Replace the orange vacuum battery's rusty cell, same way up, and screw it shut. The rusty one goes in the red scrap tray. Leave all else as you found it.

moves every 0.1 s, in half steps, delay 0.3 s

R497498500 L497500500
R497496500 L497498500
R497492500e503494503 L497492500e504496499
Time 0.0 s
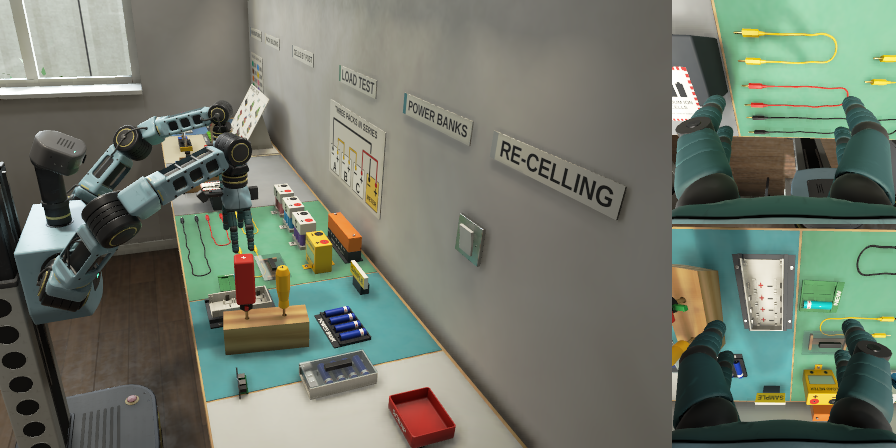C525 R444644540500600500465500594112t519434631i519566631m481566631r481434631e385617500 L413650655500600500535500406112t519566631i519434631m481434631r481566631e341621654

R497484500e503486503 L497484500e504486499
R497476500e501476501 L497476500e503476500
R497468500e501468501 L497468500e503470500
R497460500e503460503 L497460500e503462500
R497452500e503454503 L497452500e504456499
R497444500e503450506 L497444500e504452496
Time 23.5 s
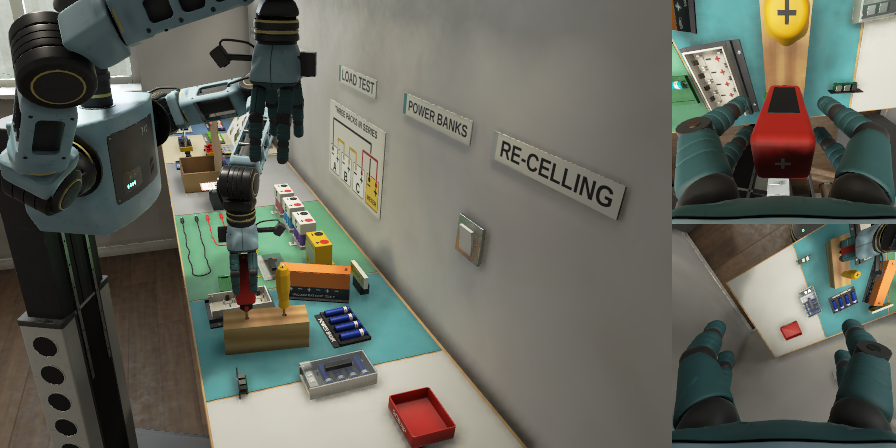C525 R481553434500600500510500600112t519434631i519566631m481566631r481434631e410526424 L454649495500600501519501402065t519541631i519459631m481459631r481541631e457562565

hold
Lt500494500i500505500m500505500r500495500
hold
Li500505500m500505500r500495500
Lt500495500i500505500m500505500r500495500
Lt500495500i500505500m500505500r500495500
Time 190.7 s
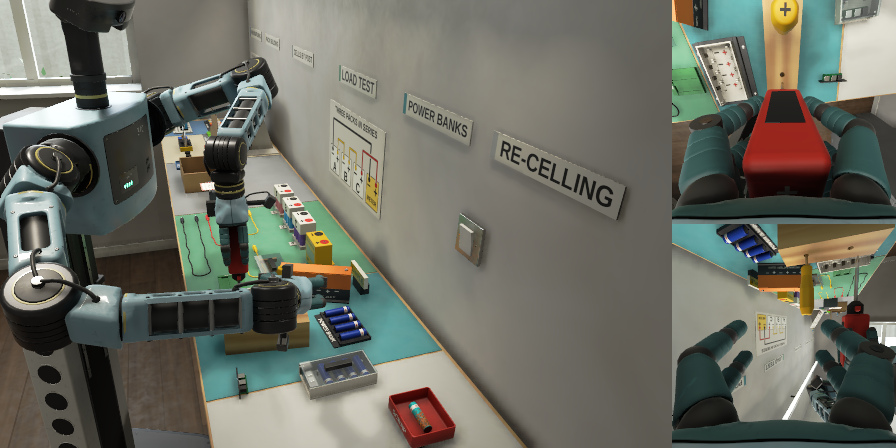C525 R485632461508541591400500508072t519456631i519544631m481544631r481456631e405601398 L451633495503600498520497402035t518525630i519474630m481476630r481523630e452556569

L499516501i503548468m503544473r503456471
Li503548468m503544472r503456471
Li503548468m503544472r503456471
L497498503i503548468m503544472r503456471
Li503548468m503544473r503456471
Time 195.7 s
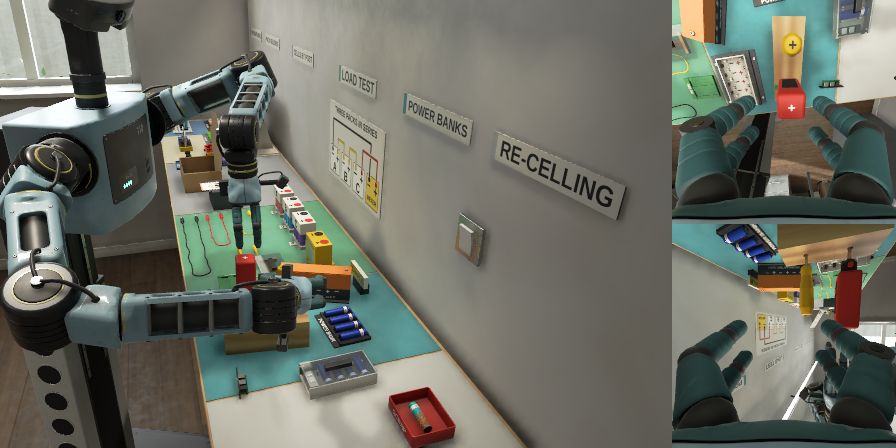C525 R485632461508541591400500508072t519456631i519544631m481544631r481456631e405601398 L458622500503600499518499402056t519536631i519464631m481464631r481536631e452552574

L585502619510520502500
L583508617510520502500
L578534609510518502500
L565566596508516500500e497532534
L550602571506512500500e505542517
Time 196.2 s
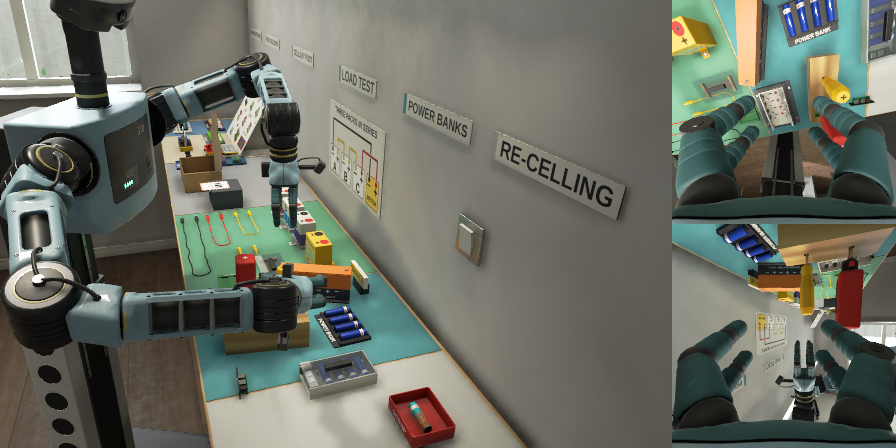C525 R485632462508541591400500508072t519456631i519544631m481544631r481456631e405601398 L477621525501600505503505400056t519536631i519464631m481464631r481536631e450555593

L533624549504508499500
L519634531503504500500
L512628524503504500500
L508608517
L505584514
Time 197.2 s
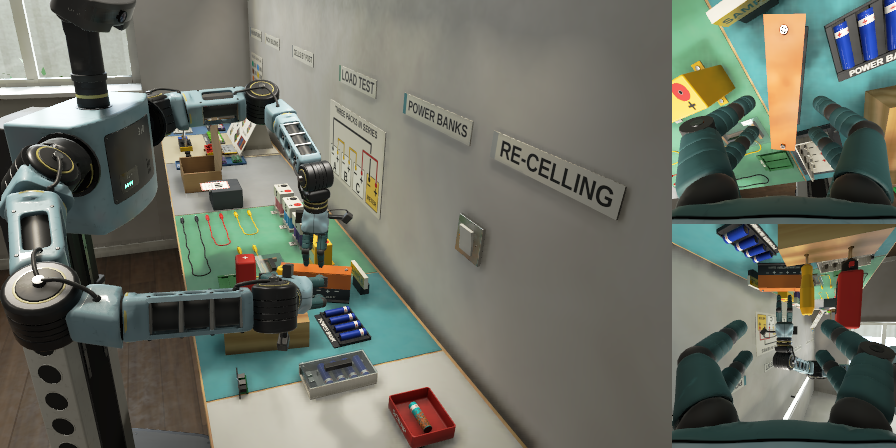C525 R485632462508541591400500508072t519456631i519544631m481544631r481456631e405601398 L491659546500599510492510401056t519536631i519464631m481464631r481536631e452574599

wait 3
L497498500
hold
hold
L500524503t500497500i500504500m500504500r500496500
L501546504501502499500t500493499i500511499m500511499r500489499
L501562507t500497500i500505500m500505500r500495500
L500562508t500501500i500498500m500498500r500502500
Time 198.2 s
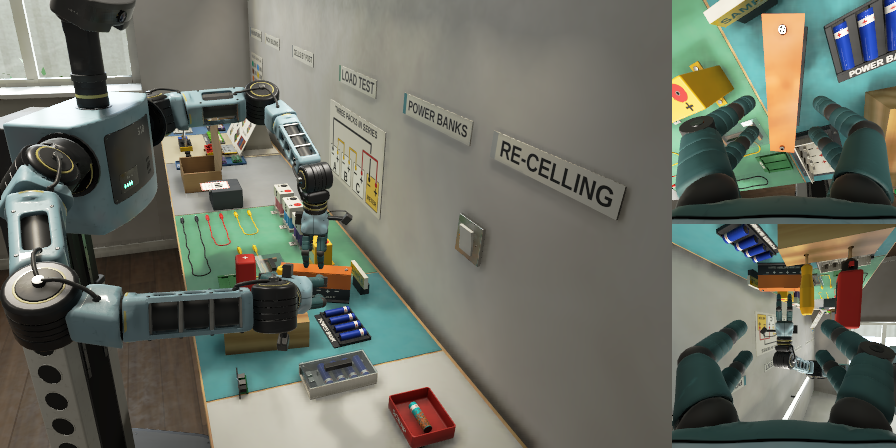C525 R485632462508541591400500508072t519456631i519544631m481544631r481456631e405601398 L492660545501599510492510401056t519536631i519464631m481464631r481536631e452574599

L500550508
L497536506
L496518504
L497506503499500499500t500501500
hold
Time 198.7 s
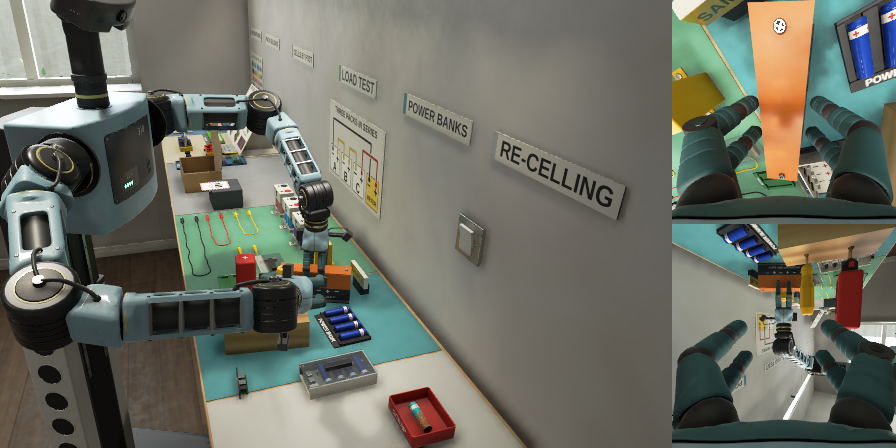C525 R485632462508541591400500508072t519456631i519544631m481544631r481456631e405601398 L492672547501599511491511401051t519534631i519467631m481467631r481533631e453580596

L499500501
hold
Lt500495500i500505500m500505500r500495500
hold
Lt500495500m500505500
Lt500495500i500505500m500505500r500495500
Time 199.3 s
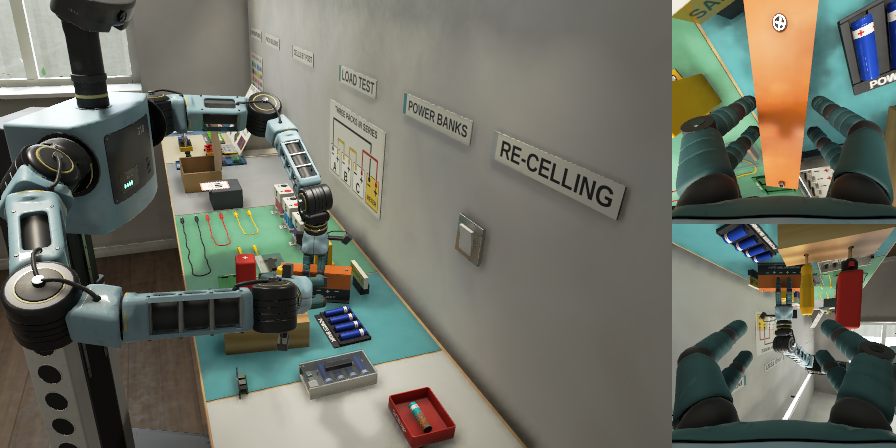C525 R485632462508541591400500508072t519456631i519544631m481544631r481456631e405601398 L492674547501599510491511401053t519535631i519465631m481466631r481534631e453582596

Lt500495500i500505500m500505500r500495500
Lt500495500m500505500
Lt500499500i500499500m500500499r500499500
Lt500488497i500518496m500518495r500483496
Lt500477491i500535486m500535485r500466486
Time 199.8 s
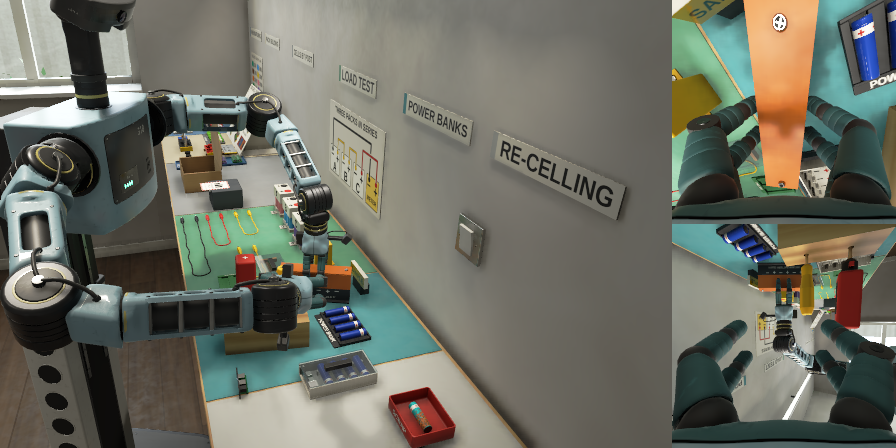C525 R485632462508541591400500508072t519456631i519544631m481544631r481456631e405601398 L492674547501599510491511401039t519527631i519472631m481472631r481527631e453582596

Lt500468485i500546475m500546474r500455475
hold
Lr500457476
Lt500471487
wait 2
L497486503
L497472503
Re506502503 L499448501e497470506
L497432500e496460510
L497418500
L497412500
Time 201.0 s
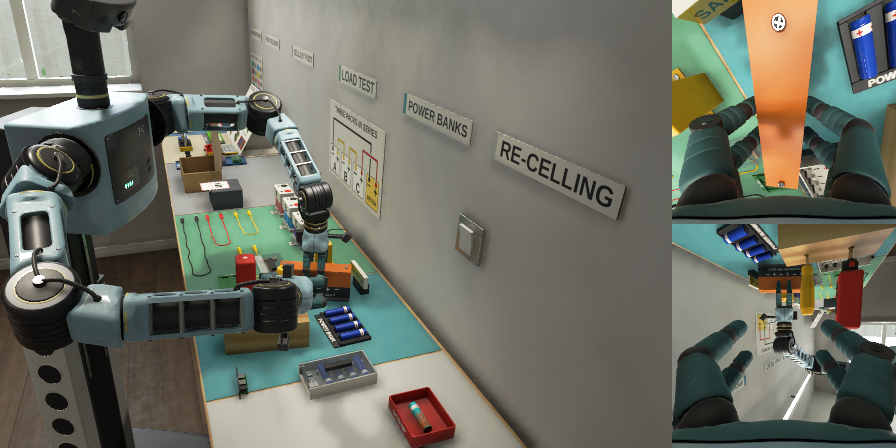C525 R485632462508541591400500508072t519456631i519544631m481544631r481456631e405601398 L492672547501599510491510401035t519525630i519473631m481473631r481525631e453581597

L499412501
L499416504
L503422517500506500500
L505432534499516501500
L513454568499532501500
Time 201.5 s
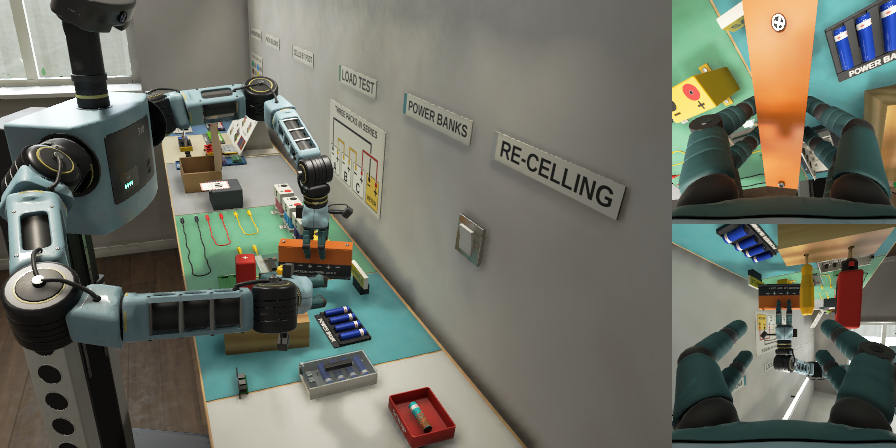C525 R485632462508541591400500508072t519456631i519544631m481544631r481456631e405601398 L492654547502599510491510401035t519525630i519473631m481473631r481525631e451572600

L520476595499544501500
L524492614499552501500
L527498619499554501500e462506556
L527498619500556500500
L527498616500556500500
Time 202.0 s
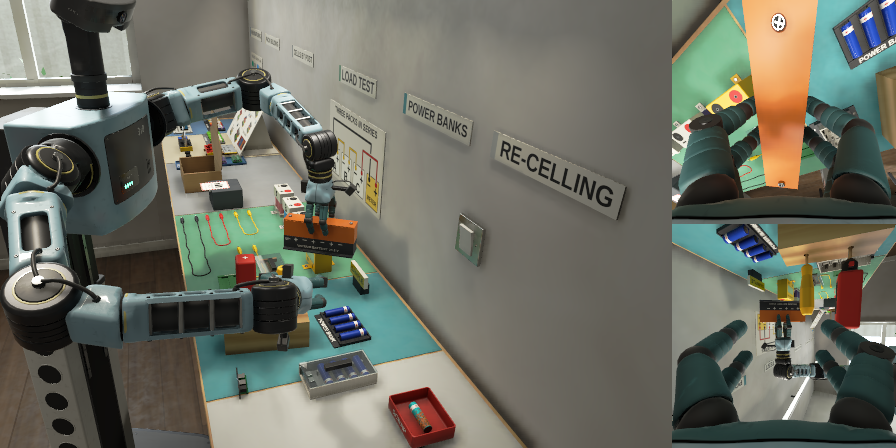C525 R485632462508541591400500508072t519456631i519544631m481544631r481456631e405601398 L495644559503600509471509405035t519525630i519473631m481473631r481525631e446568609

L525496615501556499500
L525498615501556499500
L525498618501556499500
L525502618501556499500
L525510615503554497500
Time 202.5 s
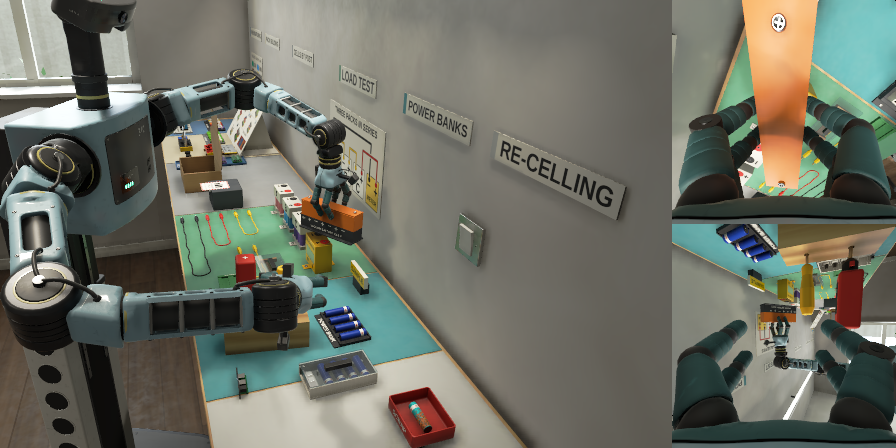C525 R485632462508541591400500508072t519456631i519544631m481544631r481456631e405601398 L502644586506600506434508426035t519525630i519473631m481473631r481525631e437570622

L522520606503552497500e490514510
L517532581503540497500e503512500
L509538552501526499500
L502528523501514499500
L500512506
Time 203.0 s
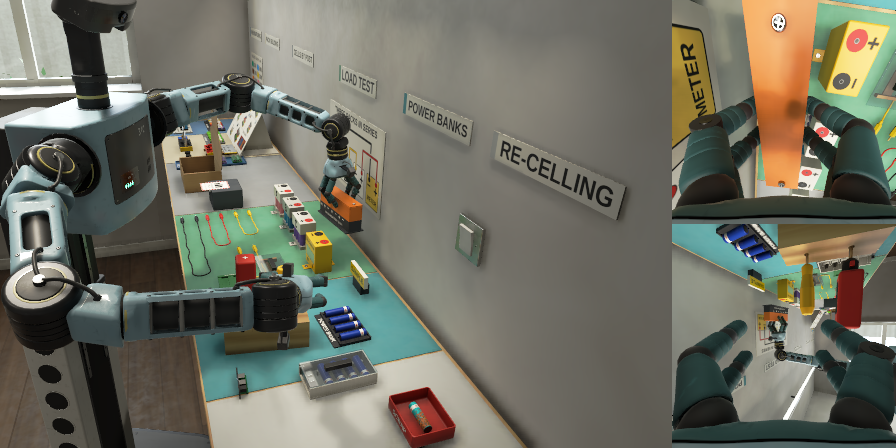C525 R485632462508541591400500508072t519456631i519544631m481544631r481456631e405601398 L509647611509600503409510459035t519525630i519473631m481473631r481525631e431574628

hold
hold
hold
hold
hold
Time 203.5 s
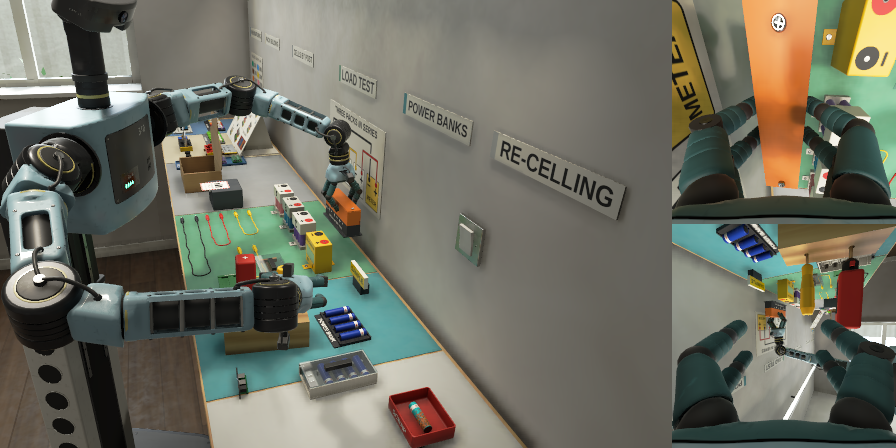C525 R485632462508541591400500508072t519456631i519544631m481544631r481456631e405601398 L510653616510599503406510467035t519525630i519473631m481473631r481525631e431576628

L497494497i500545474
L496492496
hold
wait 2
L501518499
L504540499503500500500
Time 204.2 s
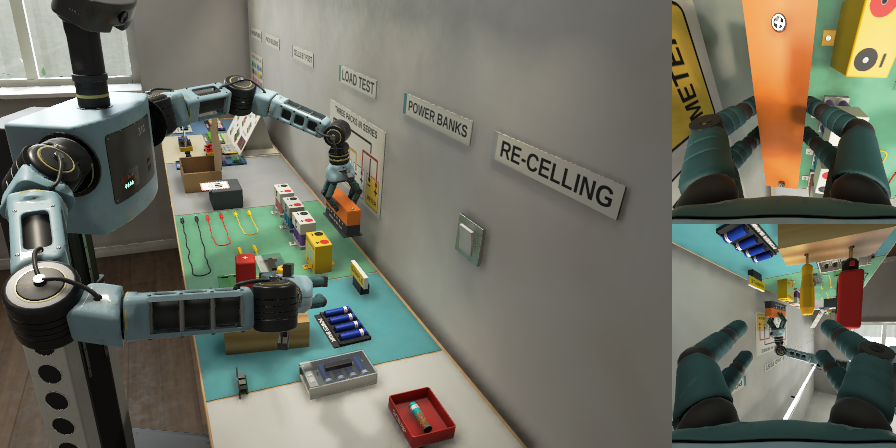C525 R485632462508541591400500508072t519456631i519544631m481544631r481456631e405601398 L510653616510599503406510467035t519525630i519473631m481473631r481525631e431576628

L503558500
L501562499
L497562500
L496558499
L496544499
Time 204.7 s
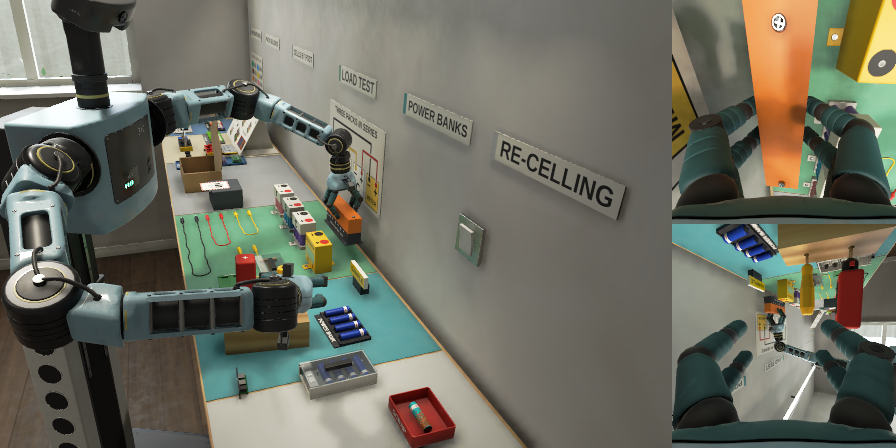C525 R485632462508541591400500508072t519456631i519544631m481544631r481456631e405601398 L511660616509599504406510467035t519525630i519473631m481473631r481525631e434578626

L496530499
L496518499
L496512499
hold
hold
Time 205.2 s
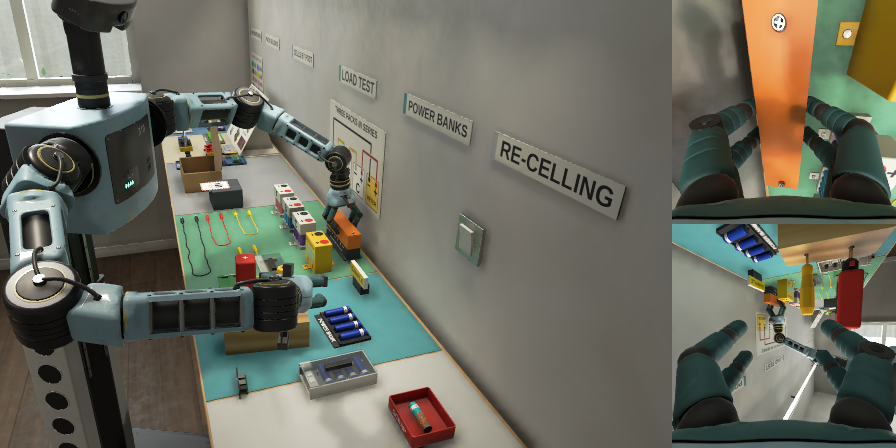C525 R485632462508541591400500508072t519456631i519544631m481544631r481456631e405601398 L511672616510599504406510467035t519525630i519473631m481473631r481525631e437583623

hold
L499498499500500500500t500485495i500526491m500525491r500476491
Lt500499500i500500499m500501500r500501500
Lt500502500i500498500m500498500r500502500
Lt500504500i500496500m500496500r500504500
Lt500508500i500493500m500492500r500508500
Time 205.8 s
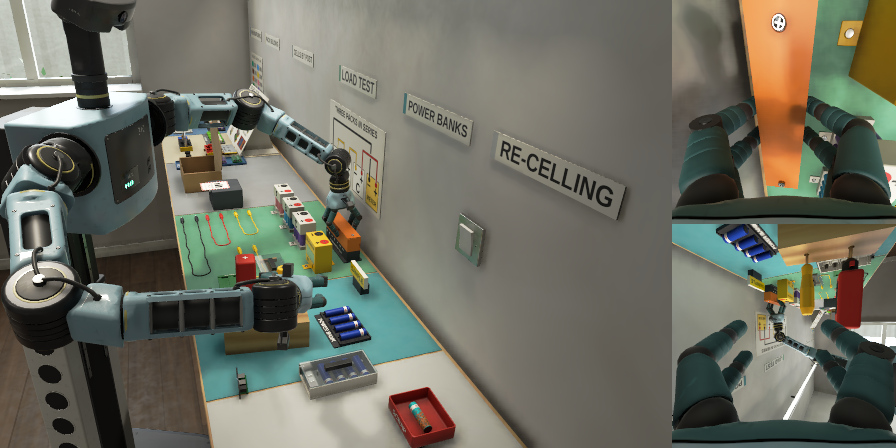C525 R485632462508541591400500508072t519456631i519544631m481544631r481456631e405601398 L511674616510599504406510467036t519525630i519473631m481473631r481525631e437584623

Lt500509500i500492500m500492500r500509500
Lt500506500i500495500m500496500r500506500
Li500498500
hold
Li500501500
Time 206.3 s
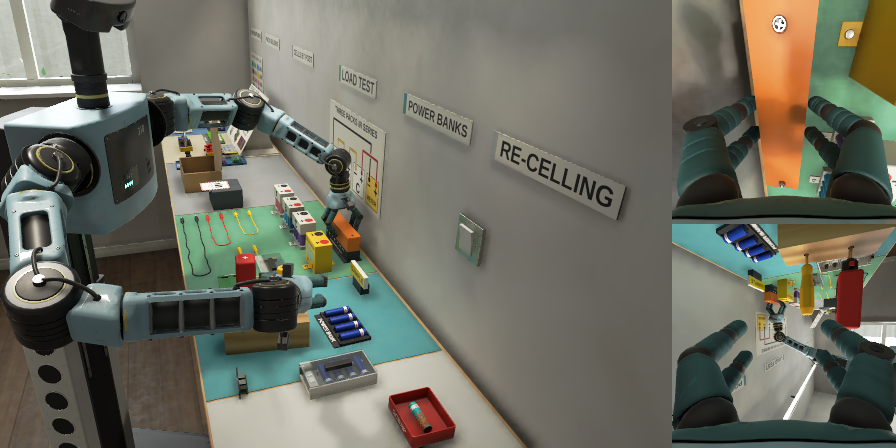C525 R485632462508541591400500508072t519456631i519544631m481544631r481456631e405601398 L511674616510599504406510467051t519533631i519466631m481466631r481533631e437584622

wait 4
L496500501
hold
hold
L499498501
hold
hold
L494468497
L492434497
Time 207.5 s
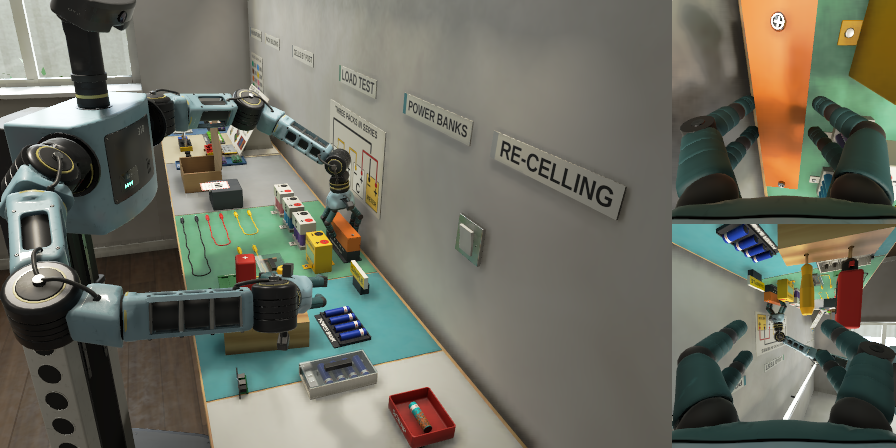C525 R485632462508541591400500508072t519456631i519544631m481544631r481456631e405601398 L511674616510599504406510467054t519535631i519465631m481465631r481535631e437585623

L487402496
L487390496e476454521
L487398496
L490418496
L493452498
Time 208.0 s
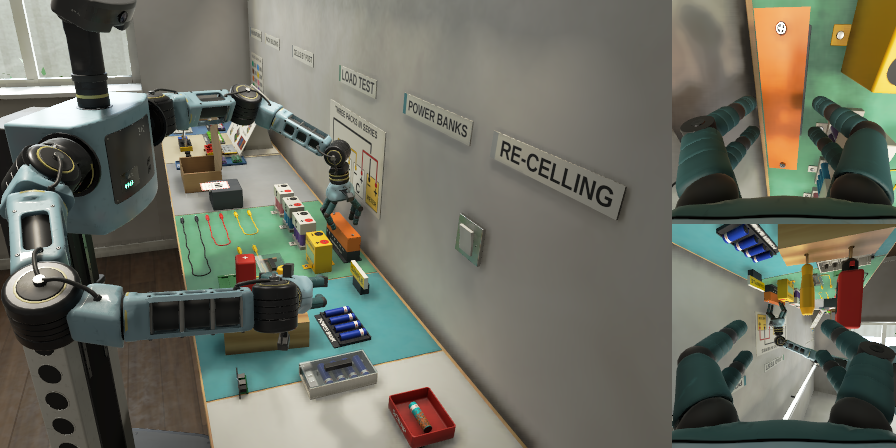C525 R485632462508541591400500508072t519456631i519544631m481544631r481456631e405601398 L510665616510599504406511467054t519536631i519465631m481465631r481535631e434580626

L496478499
hold
hold
L497498500
hold
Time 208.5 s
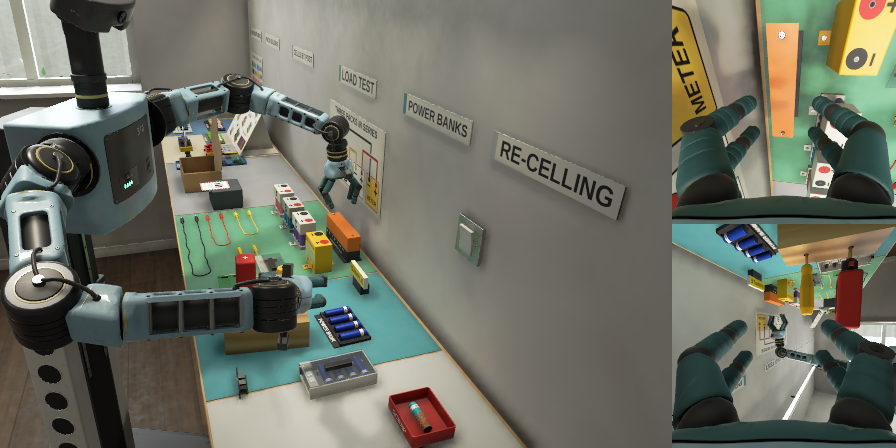C525 R485632462508541591400500508072t519456631i519544631m481544631r481456631e405601398 L508649615510599504406511467054t519536631i519465631m481465631r481535631e430575629

hold
hold
hold
hold
hold
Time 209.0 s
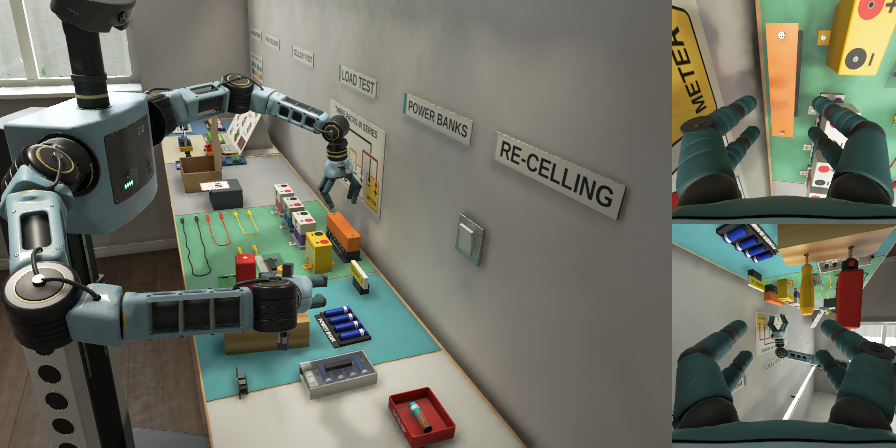C525 R485632462508541591400500508072t519456631i519544631m481544631r481456631e405601398 L508649615510599504406510467054t519536631i519465631m481465631r481535631e430574629

hold
hold
hold
hold
hold
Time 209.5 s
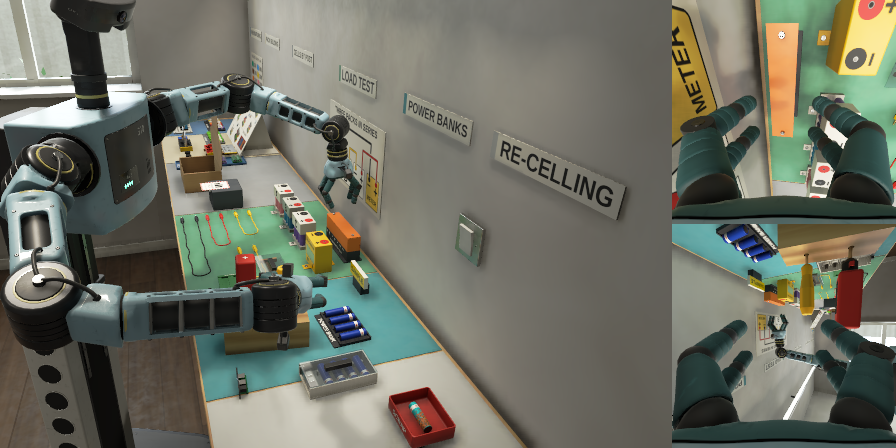C525 R485632462508541591400500508072t519456631i519544631m481544631r481456631e405601398 L508649615510599504406510467054t519536631i519465631m481465631r481535631e430574629

done
